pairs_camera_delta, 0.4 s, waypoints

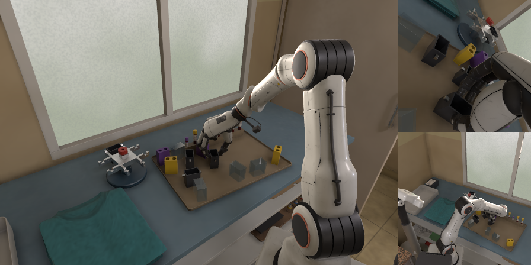R 63 84 1091, -7 75 65, -99 1 -12, 33, tips 22 38 176, 33 92 178, 9 92 178, -14 57 93, -30 56 85. Base. Camera 709, 1 -85 -52

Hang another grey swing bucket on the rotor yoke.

position x=+0 y=+0 z=+0 grip=-18 thumb thumb_x=+2 thumb_y=+25 thumb_z=-7 index index_x=-2 index_y=-13 index_z=-4 middle middle_x=-1 middle_y=-12 middle_z=-4 ring ring_x=+0 ring_y=+0 ring_z=-7 little little_x=+1 little_y=+1 little_z=-7 | base forward=+0 left=+0 turn_left=+0.0
